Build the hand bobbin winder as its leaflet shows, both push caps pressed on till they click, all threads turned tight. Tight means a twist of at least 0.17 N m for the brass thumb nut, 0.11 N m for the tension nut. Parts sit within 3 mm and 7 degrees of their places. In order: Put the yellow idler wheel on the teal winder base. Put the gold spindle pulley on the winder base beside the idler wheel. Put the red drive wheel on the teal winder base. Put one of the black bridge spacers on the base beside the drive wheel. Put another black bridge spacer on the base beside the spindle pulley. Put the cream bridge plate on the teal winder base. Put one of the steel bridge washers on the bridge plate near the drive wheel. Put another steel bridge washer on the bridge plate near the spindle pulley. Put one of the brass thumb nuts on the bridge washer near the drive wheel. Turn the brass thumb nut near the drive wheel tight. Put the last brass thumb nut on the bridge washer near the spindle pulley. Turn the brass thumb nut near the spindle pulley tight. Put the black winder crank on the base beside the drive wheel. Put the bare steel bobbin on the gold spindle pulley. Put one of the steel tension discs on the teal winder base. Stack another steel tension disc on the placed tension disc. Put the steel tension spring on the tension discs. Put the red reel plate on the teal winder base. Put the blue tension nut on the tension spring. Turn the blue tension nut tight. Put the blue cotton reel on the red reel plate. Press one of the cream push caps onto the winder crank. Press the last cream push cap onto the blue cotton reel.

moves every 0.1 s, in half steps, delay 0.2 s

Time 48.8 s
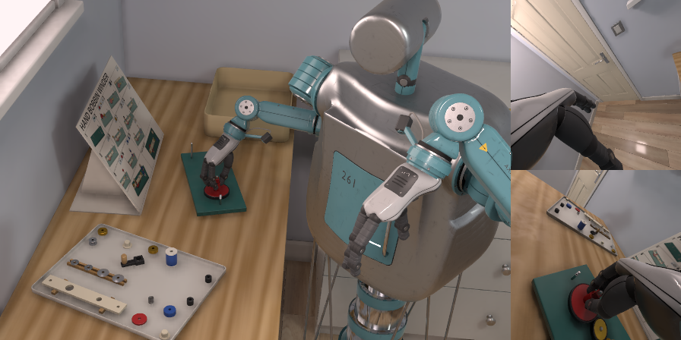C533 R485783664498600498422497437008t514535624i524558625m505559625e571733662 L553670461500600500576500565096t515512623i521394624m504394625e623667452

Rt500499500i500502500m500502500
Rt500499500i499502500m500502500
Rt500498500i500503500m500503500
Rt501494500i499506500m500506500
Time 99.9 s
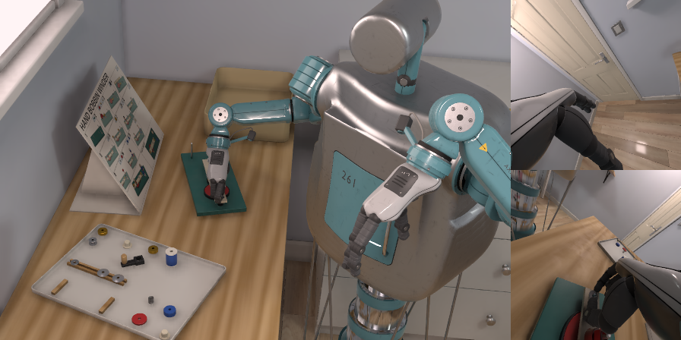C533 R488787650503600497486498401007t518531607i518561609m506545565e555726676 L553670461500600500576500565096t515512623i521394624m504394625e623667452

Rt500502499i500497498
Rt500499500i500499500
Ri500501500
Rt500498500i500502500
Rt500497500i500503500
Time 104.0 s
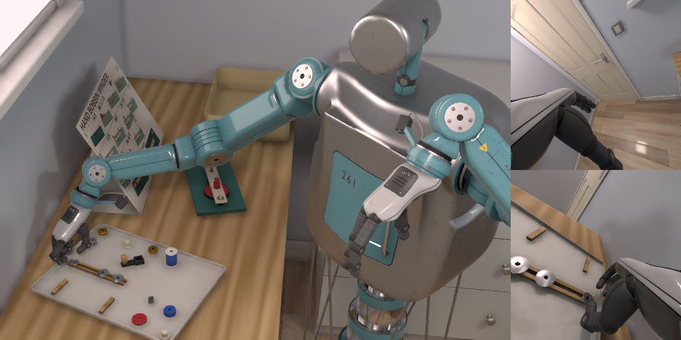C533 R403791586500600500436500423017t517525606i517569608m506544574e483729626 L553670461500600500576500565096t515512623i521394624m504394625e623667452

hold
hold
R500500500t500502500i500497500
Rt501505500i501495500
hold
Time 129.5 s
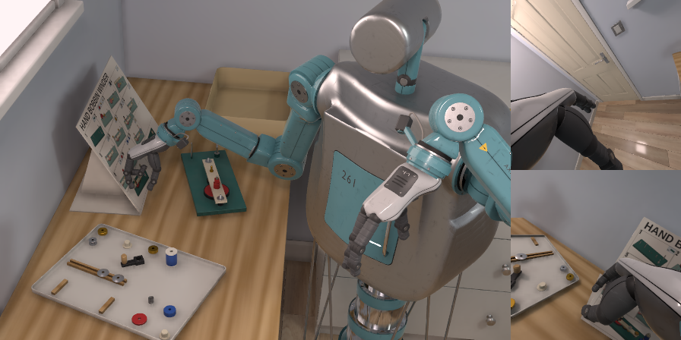C533 R436768635495597478400495501018t515524624i515570625m507543574e529749647 L553670461500600500576500565096t515512623i521394624m504394625e623667452

R452508460527476499500
R453518462526476501500
R455534461525478504500
R455556461524478507500
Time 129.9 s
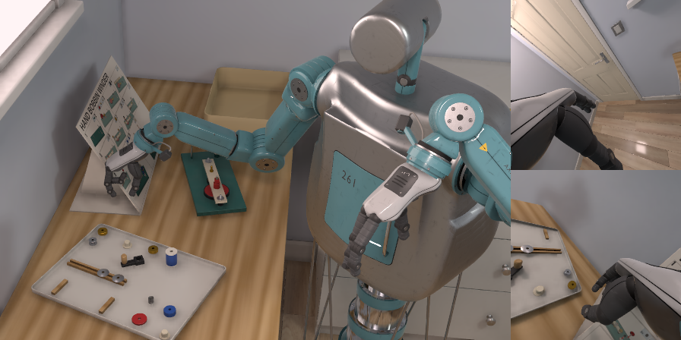C533 R424769626499600501402499480018t515524624i515570625m507543574e513744648 L553670461500600500576500565096t515512623i521394624m504394625e623667452

R460564465520480507500
R472560474515484506500
R485542485509490504500
hold
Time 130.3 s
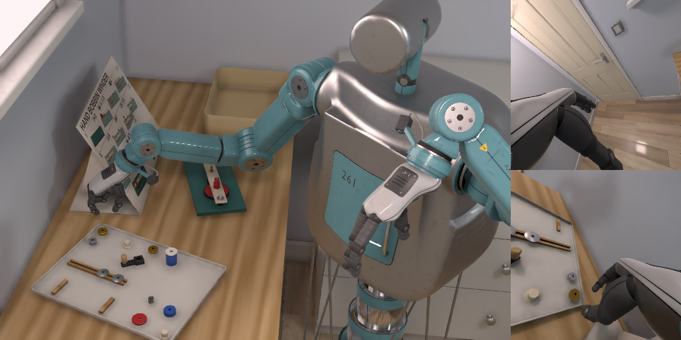C533 R415780620494598517406500465018t515524624i515570625m507543574e507743644 L553670461500600500576500565096t515512623i521394624m504394625e623667452

hold
hold
hold
R500502500
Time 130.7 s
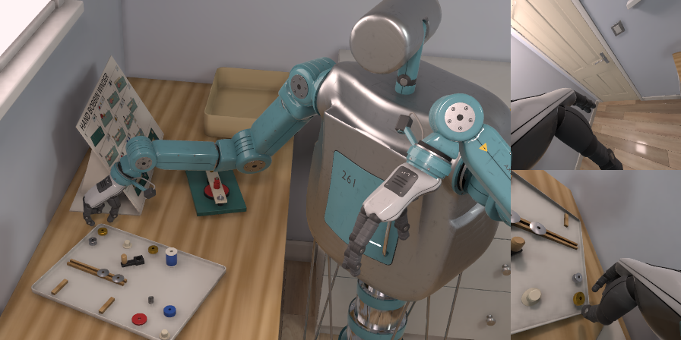C533 R414784618492598520407500462018t515524624i515570625m507543574e507743643 L553670461500600500576500565096t515512623i521394624m504394625e623667452

hold
hold
hold
R505512493
R508524486498498501500
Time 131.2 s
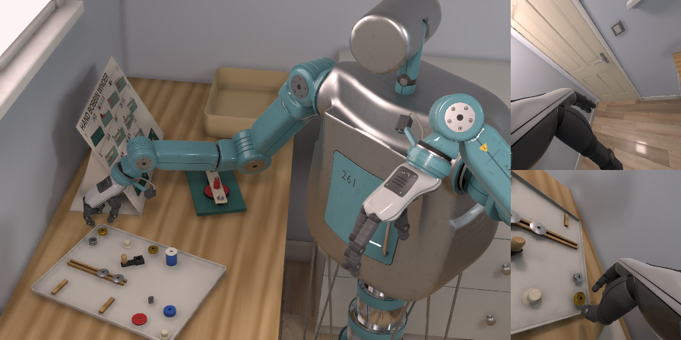C533 R414784618492598520407500462018t515524624i515570625m507543574e507743643 L553670461500600500576500565096t515512623i521394624m504394625e623667452

R506532490
R503530496500498500500
R500518500
R500506500
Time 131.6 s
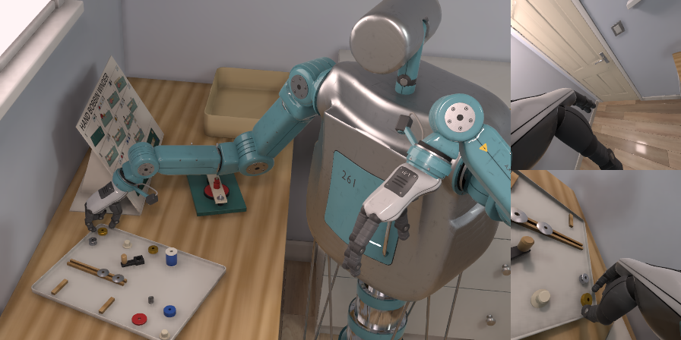C533 R415789617492598519408499462018t515524624i515570625m507543574e508744642 L553670461500600500576500565096t515512623i521394624m504394625e623667452

hold
Rt500501500i500497500
Rt500504500i500495500
hold
Ri500495500
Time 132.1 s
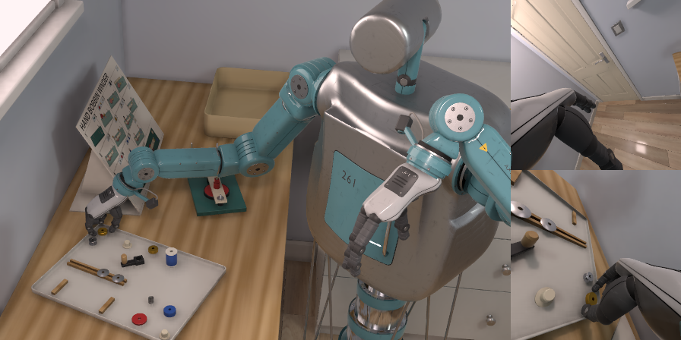C533 R415791616492598519408500461016t516525624i515569625m507543574e509745641 L553670461500600500576500565096t515512623i521394624m504394625e623667452

Rt499503501i500495500
Ri500494500
Rt500502500i501496499
Rt500505498i501493498m500500498
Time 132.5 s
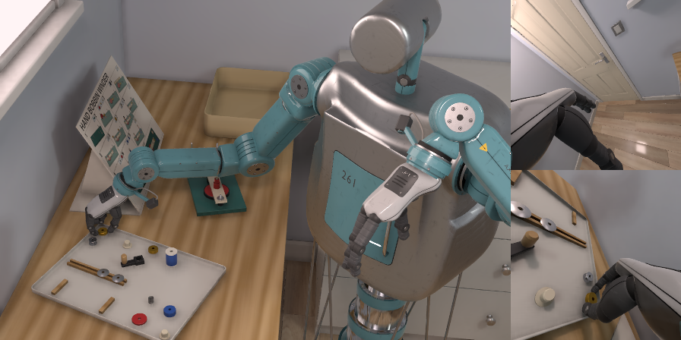C533 R415791616491598519408499461012t516528624i515566626m507543574e509745641 L553670461500600500576500565096t515512623i521394624m504394625e623667452

Rt501509496i502490496m500500497
Rt501506498i501494498
Rt500503499i500497499m500500497
Rm500500497
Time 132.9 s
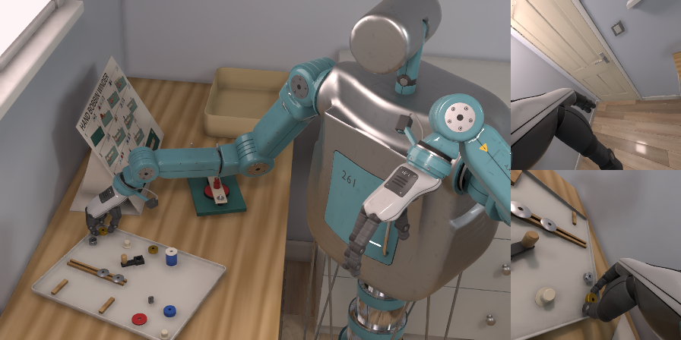C533 R415791617492598519408500461010t515529624i516563625m507544572e509745641 L553670461500600500576500565096t515512623i521394624m504394625e623667452

Rm500500497
Rm500500497
hold
hold
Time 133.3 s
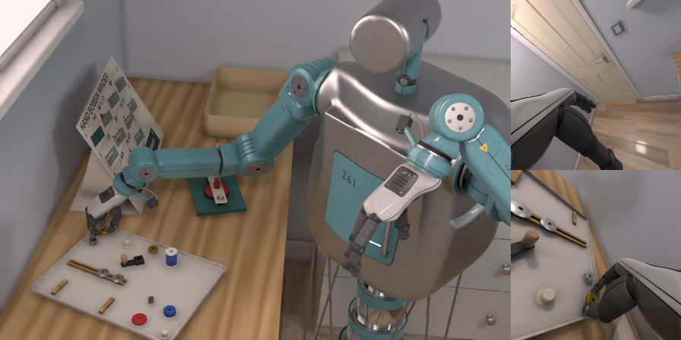C533 R415791617492598519408500461011t515528624i515564625m507544569e509745641 L553670461500600500576500565096t515512623i521394624m504394625e623667452

R501484497
R501470490
R507472471e499506482
R513486449
R517496436
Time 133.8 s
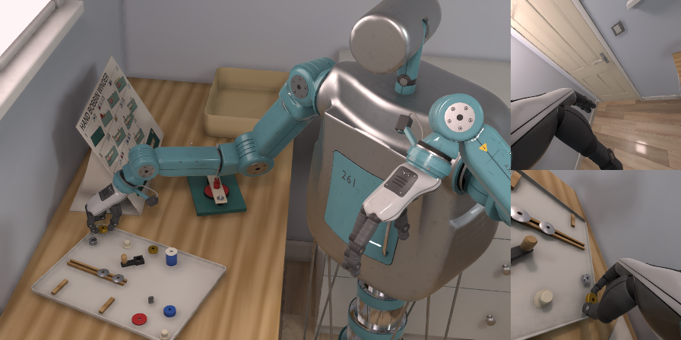C533 R415787615491598519408500461011t515528624i515564625m507544567e509745640 L553670461500600500576500565096t515512623i521394624m504394625e623667452

R517500433
R515506446
R512514459
R505522476
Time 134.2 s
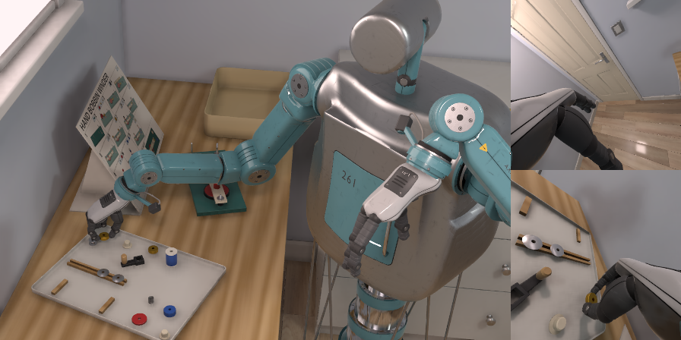C533 R419786602492598519408500461011t515528624i515564625m507544567e510747633 L553670461500600500576500565096t515512623i521394624m504394625e623667452

R503526489
hold
R500506500
hold
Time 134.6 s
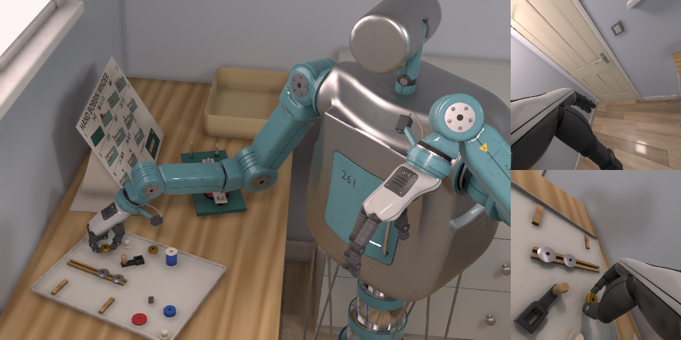C533 R420791598492598519408500461011t515528624i515564625m507544567e510748631 L553670461500600500576500565096t515512623i521394624m504394625e623667452

hold
R500500500
Rt500502500i500499500
Rt500499500i500499500
Ri500501500
Rt500498500i500502500
Rt500498500i500503500
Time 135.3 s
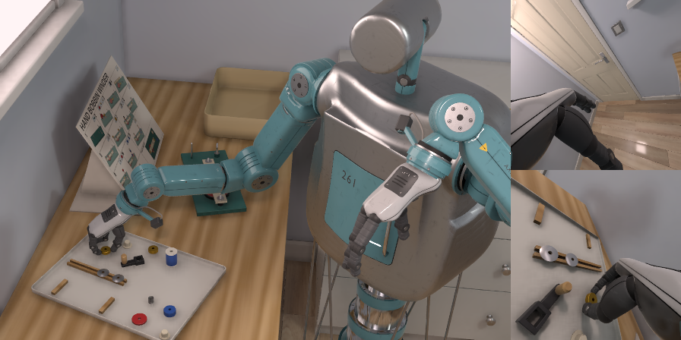C533 R420791598492598519408500461012t515527624i515564626m507544567e510748631 L553670461500600500576500565096t515512623i521394624m504394625e623667452

Rt500497500i500503500
Ri500504500
hold
hold
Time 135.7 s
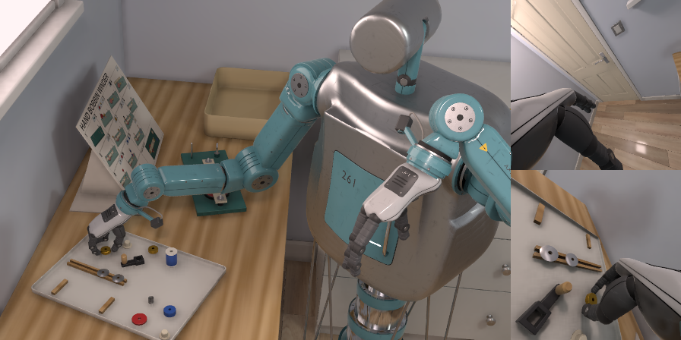C533 R420791598492598519408500461015t515525624i515567625m507544567e510748631 L553670461500600500576500565096t515512623i521394624m504394625e623667452

hold
R501492502
R499478503
R497470506i500501500m500500503
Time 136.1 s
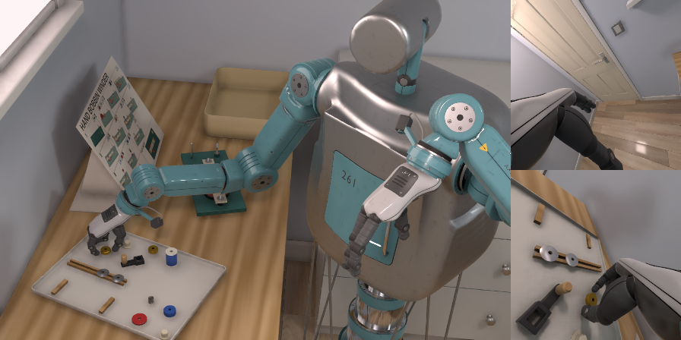C533 R420790598492598519408500461018t515524624i515570625m507544567e510748631 L553670461500600500576500565096t515512623i521394624m504394625e623667452

R495472512t500499500m500500505
R496482514m500500506
Rm500499503
Rm500500502
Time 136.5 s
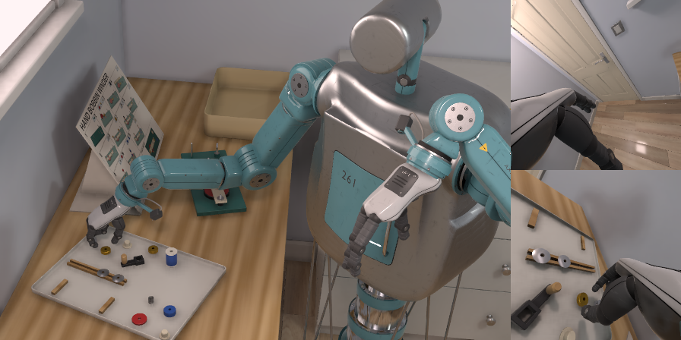C533 R419785600491598519408499461019t515523624i515571625m507543571e509747633 L553670461500600500576500565096t515512623i521394624m504394625e623667452

Rm499500502
hold
R501500502
Rt500496501i500505501m500500504
Rt500486502i500517502m499505522
Rt500476501i504526500m499527543
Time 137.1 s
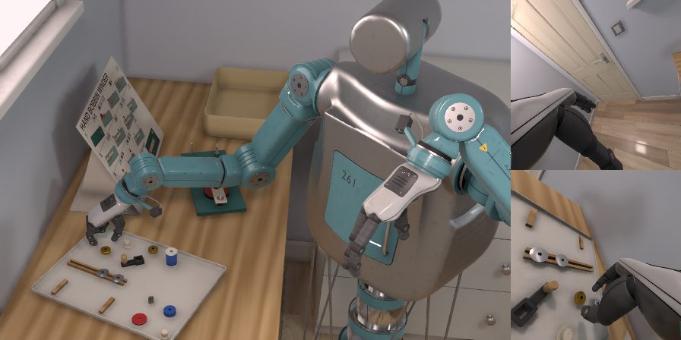C533 R419785600492598519408500461019t515523624i515571626m506543574e509747633 L553670461500600500576500565096t515512623i521394624m504394625e623667452

Rt500470498i505525498m499552545
Rt500477497i506518497m501553529
Ri505509498m501540509
Ri504505499m501520501
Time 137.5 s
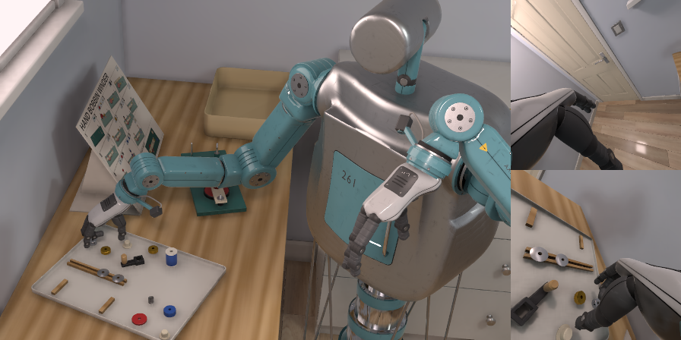C533 R419785600492598519408500461063t515502626i518595626m505565616e509747633 L553670461500600500576500565096t515512623i521394624m504394625e623667452

hold
Ri501502500
hold
hold
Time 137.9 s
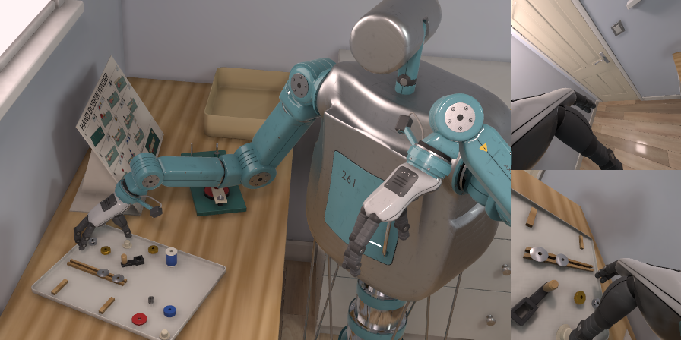C533 R419785600492598519408500461096t515488623i524605624m506606626e509747633 L553670461500600500576500565096t515512623i521394624m504394625e623667452

hold
R500498500499498498500t500502501i500497501m500498500
R500496500496496497500t500504502
R498494501496494497500i500495501m501496499
R498494501497492499500t500504501i500494501m501496500
R498494501497492499500t500504501i500496500m500496500
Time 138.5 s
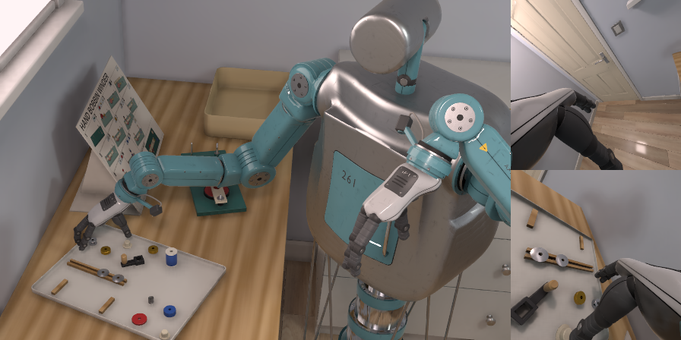C533 R419784600492598517409500459096t515490624i524603625m506604626e509747634 L553670461500600500576500565096t515512623i521394624m504394625e623667452

R500496500497494499500t500502501i500499500m500499500
R500496500497494499500t500506501i500499500m500498500
R498494501497494499500t500502500i500496500m500496500
R498494501496494497500m500495500
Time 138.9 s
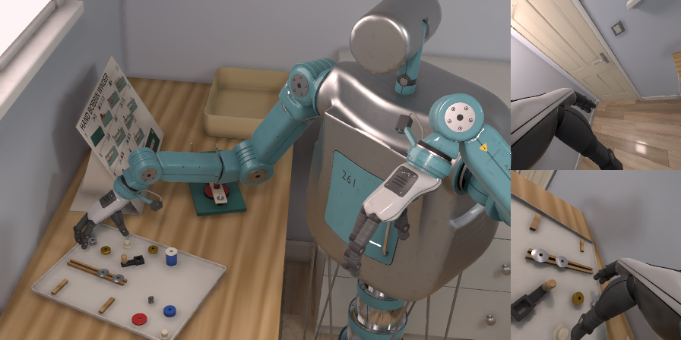C533 R419783600492599515411500455091t515494625i524599626m506601625e508746636 L553670461500600500576500565096t515512623i521394624m504394625e623667452

R499496503496494497500t500502499i500496500m500495500
R498496501497494499500t500506499i500496500m500495500
R500498500497492499500t500504499i500496500m500495500
R500498500496492497500t500503500i500496500m500495500
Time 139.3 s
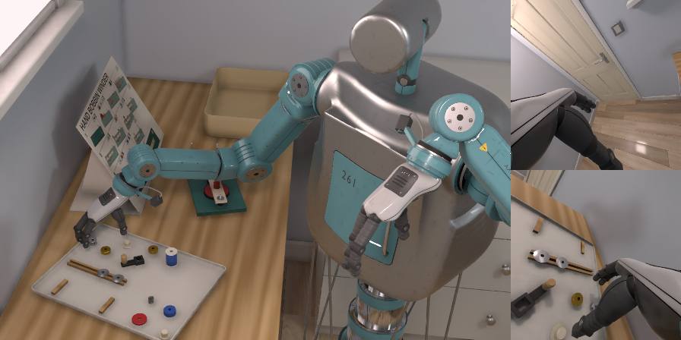C533 R419782600493599513413500451083t515497625i524594626m506596625e507745637 L553670461500600500576500565096t515512623i521394624m504394625e623667452

R498500501496494497500t500504500i500496500m500495500
R498500501497494499500t500505500i500496500m500495500
R498500501497494499500t500504500i500496500m500495500
R499500503498494497500t500504500i500496500m500495500
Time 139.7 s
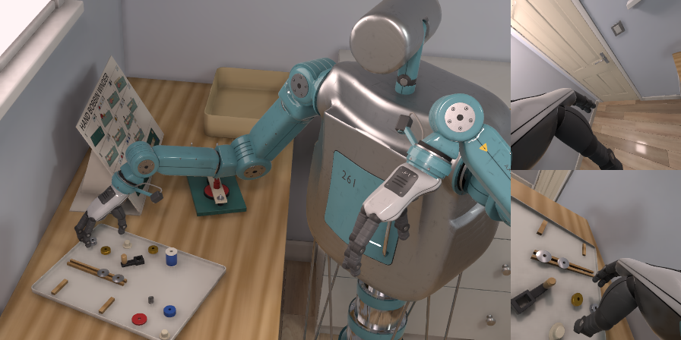C533 R419782600493599510416500446071t515503625i524589626m506589625e506744639 L553670461500600500576500565096t515512623i521394624m504394625e623667452

R498500501498494497500t500504500i500496500m500495500
R500500500497492499500t500504500i500496500m500495500
R500500500497492499500t500504500i500496500m500495500
R499500503496494497500t500504500i500495500m500495500
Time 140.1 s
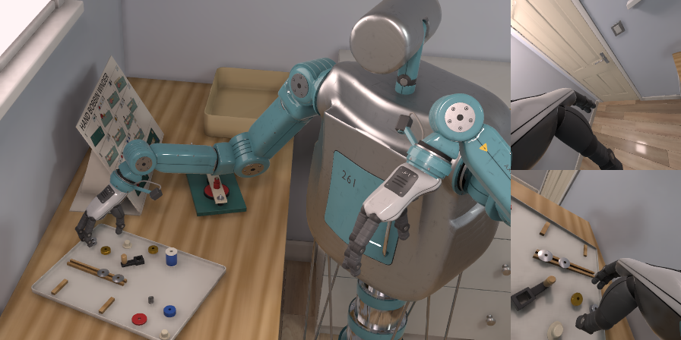C533 R419782601495599509418500443062t515508625i524585626m506584625e505743639 L553670461500600500576500565096t515512623i521394624m504394625e623667452

R498500501496494497500t500506500i500495500m500495500
R500500500497494499500t500504500i500495500m500495500
R500500500498492497500t500506500i500495500m500495500
R498502501494484494500i500494500m500495500
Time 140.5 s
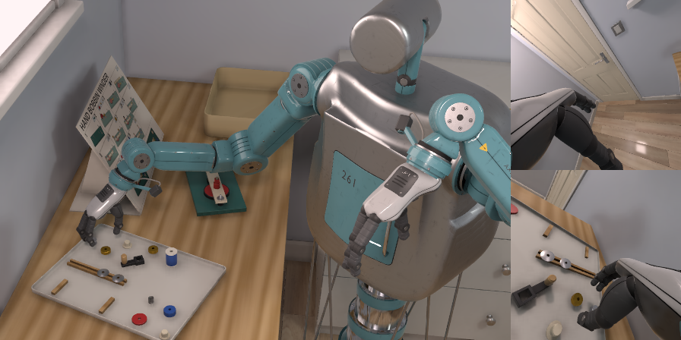C533 R419782601495600506421500438049t515514625i524578626m506577625e504742641 L553670461500600500576500565096t515512623i521394624m504394625e623667452

R497504502492478493500t500504500i500495500m500496500
R497510502493482495500t500504500
R497516502496490497500t500501500
R498512501499496498500t500504499i500497499m500498499
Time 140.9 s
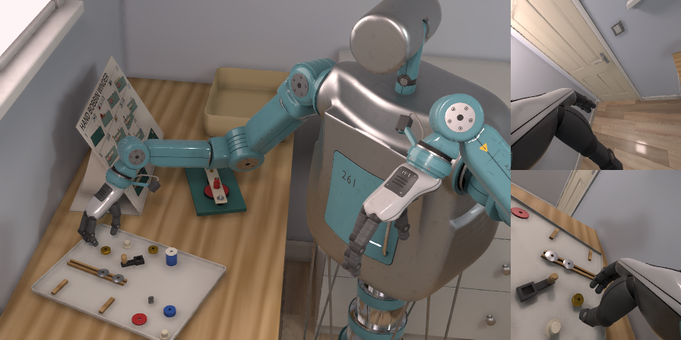C533 R418783601499600501429500429039t515518625i524572626m506572625e501740642 L553670461500600500576500565096t515512623i521394624m504394625e623667452

R500504500t500502500i500499500m501500500
Rt500503500i500499500m500499500
Rt500501500i500501500m500501500
hold
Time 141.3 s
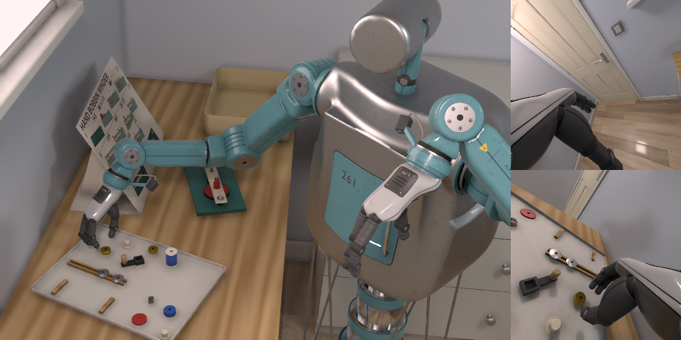C533 R418784601500600500431500427033t515522624i524570625m507570625e501740642 L553670461500600500576500565096t515512623i521394624m504394625e623667452

R504508495
R510518490499498498500
R512528489
R505532493
R503526496
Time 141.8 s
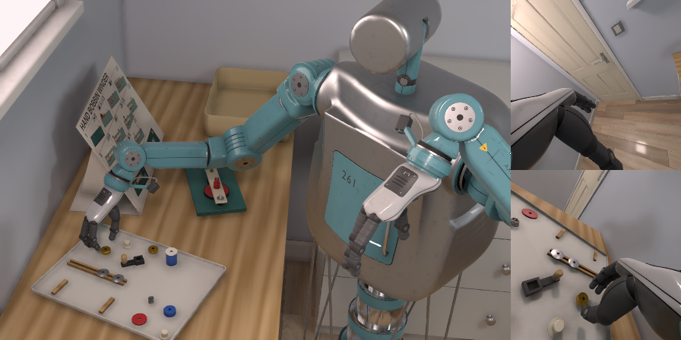C533 R419787600500600500432500427034t515523624i524571625m506571625e502741641 L553670461500600500576500565096t515512623i521394624m504394625e623667452

hold
hold
hold
Rt500504500i500496500m500496500
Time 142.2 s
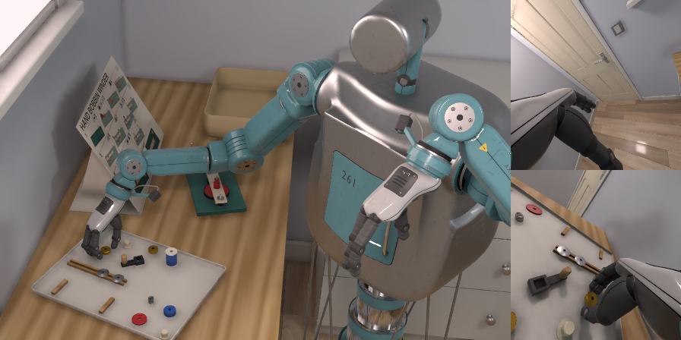C533 R420791599500600500432500427034t515523624i524571625m506571625e502741640 L553670461500600500576500565096t515512623i521394624m504394625e623667452

hold
Rt500504500i500496500m500496500
Rt500504500i500496500m500496500
Rt500504500i500496500m500496500
Ri500496500m500496500
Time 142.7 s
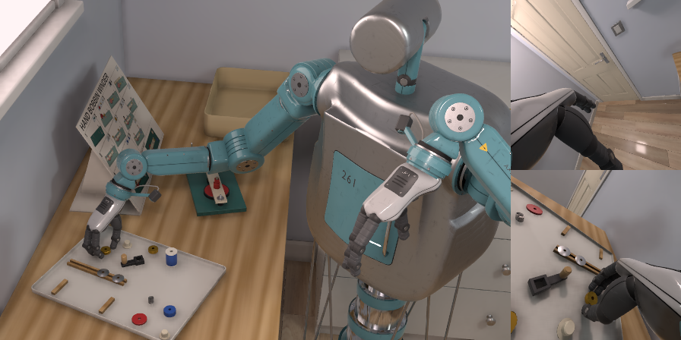C533 R420791599500600500432500427026t515526624i524567625m506567625e502741640 L553670461500600500576500565096t515512623i521394624m504394625e623667452

Rt500504500i500496500m500496500
Rt500499500i500495500m500500501
Rt500501500i500499500m500499500
Rt501511497i499496499m500496498
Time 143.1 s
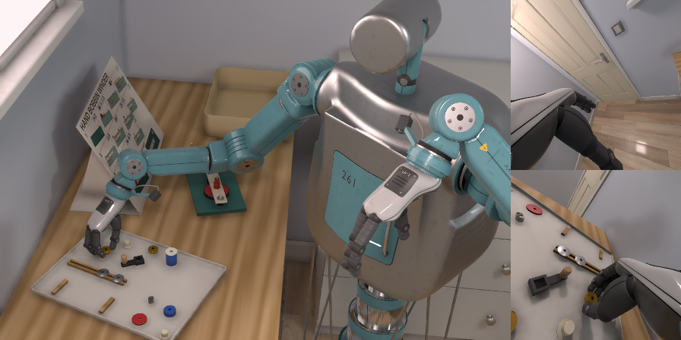C533 R420791599500600500432500427020t515528625i524563625m506563625e502741640 L553670461500600500576500565096t515512623i521394624m504394625e623667452

Rt502521494i499493497m499491496
Rt502519494
Rt501518495i499491497m500491497
hold
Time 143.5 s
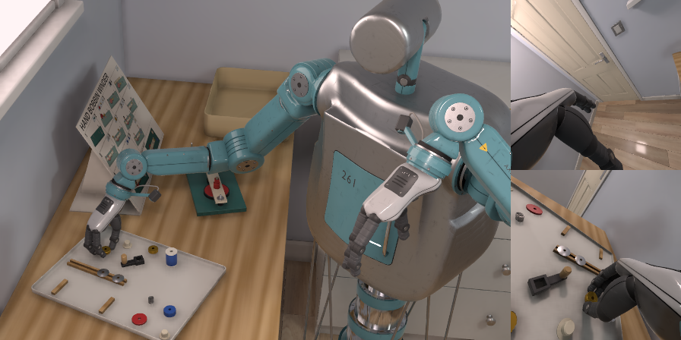C533 R420791599500600500432500427017t516531624i524562625m506563625e502741640 L553670461500600500576500565096t515512623i521394624m504394625e623667452

hold
R500490500
R502478503
R514468513500494500500t501518494i498491497m499490496
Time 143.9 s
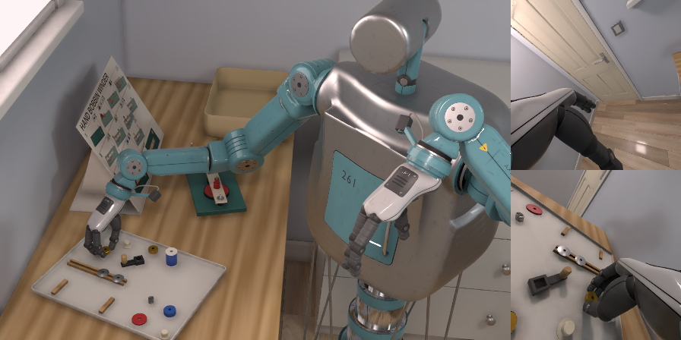C533 R420791599500600500432500427017t516530624i524561625m507563625e502741640 L553670461500600500576500565096t515512623i521394624m504394625e623667452

R532460524500486500500
R549450539500476500500t501519494
R562440550500470500500t502522492i498489496m499489495
R572438556500468500500t502524491i497488496m499487494e539484565
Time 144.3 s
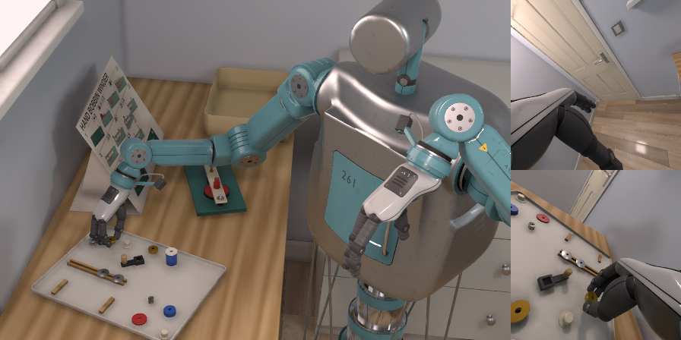C533 R424783602500600500437500422017t516530624i524561625m506563625e504741645 L553670461500600500576500565096t515512623i521394624m504394625e623667452

R576444558500466500500t502525491e541484562
R578460562499464498500e543482556
R579476563501462497500t502524491e546482550
R582490564501462497500
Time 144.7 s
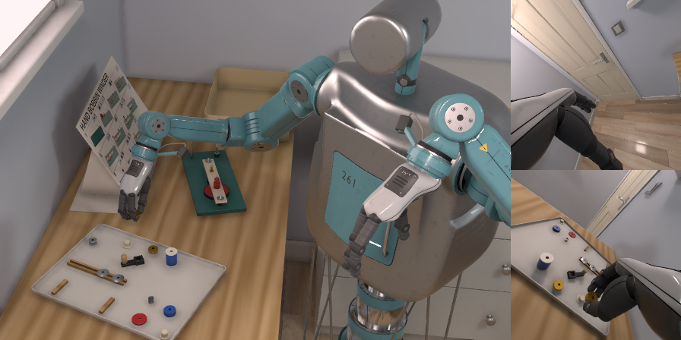C533 R442771616499600500460500408016t516531624i523561625m506563625e514736661 L553670461500600500576500565096t515512623i521394624m504394625e623667452

R584498563499462498500
R584502563499460498500
R582506564502460499500
R583512566502462499500
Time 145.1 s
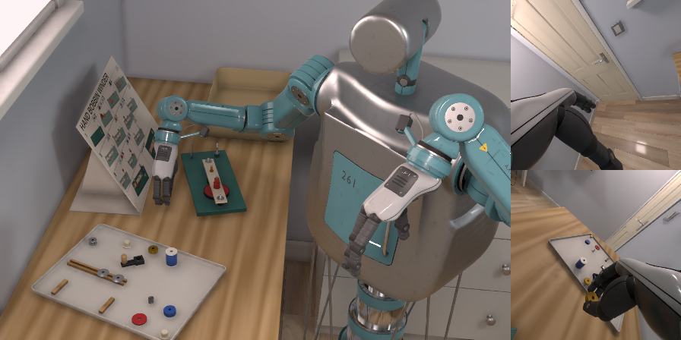C533 R459769629499600500487500401016t516531624i523561625m506563625e526733670 L553670461500600500576500565096t515512623i521394624m504394625e623667452

R583516566499462498500
R582520564499462498500
R577524560502464499500
R561526548502472499500
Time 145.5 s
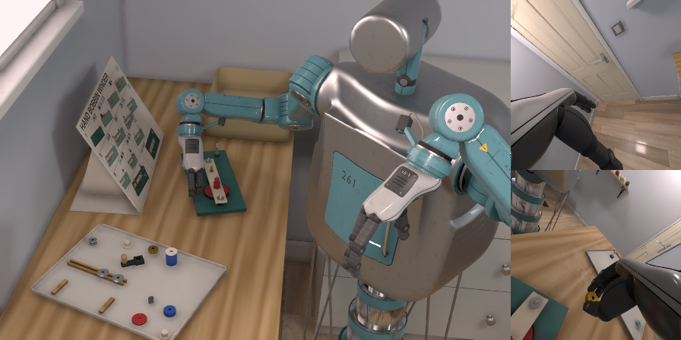C533 R476772642499600499514499401016t516531624i523561625m506563625e538729675 L553670461500600500576500565096t515512623i521394624m504394625e623667452

R541526532499482498500
R519518514499490498500
hold
R501500502502500499500
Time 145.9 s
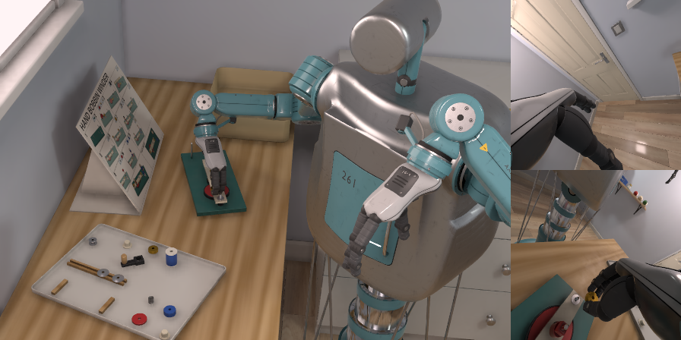C533 R485777649500600499529499404016t516531624i523561625m506563625e544727677 L553670461500600500576500565096t515512623i521394624m504394625e623667452

hold
hold
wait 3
R510508506499500498500
R519516510t501524491m500488495
